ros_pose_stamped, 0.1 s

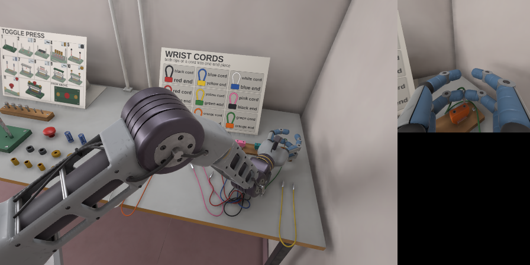R 1169 78 87, 95 31 -1, 31 -95 0, 18, tips 19 -11 141, 18 23 146, -18 9 131, -18 -8 130. Camera 601 -259 622, 38 63 -67, 87 -49 3
pose: {position: {x: 1.1694, y: 0.0785, z: 0.0871}, orientation: {x: -0.701, y: -0.110, z: -0.696, w: 0.109}}
gripper: {position: 0.0177}
thumb: {thumb_x: 0.0185, thumb_y: -0.0111, thumb_z: 0.1409}
index: {index_x: 0.0184, index_y: 0.0226, index_z: 0.1456}
middle: {middle_x: -0.0184, middle_y: 0.0088, middle_z: 0.1306}
ring: {ring_x: -0.0184, ring_y: -0.0084, ring_z: 0.1305}

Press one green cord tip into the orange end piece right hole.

pose: {position: {x: 1.1695, y: 0.0784, z: 0.0773}, orientation: {x: -0.701, y: -0.110, z: -0.696, w: 0.108}}
gripper: {position: 0.0171}
thumb: {thumb_x: 0.0185, thumb_y: -0.0107, thumb_z: 0.1408}
index: {index_x: 0.0184, index_y: 0.0224, index_z: 0.1452}
middle: {middle_x: -0.0184, middle_y: -0.0204, middle_z: 0.1059}
ring: {ring_x: -0.0184, ring_y: 0.0212, ring_z: 0.1047}
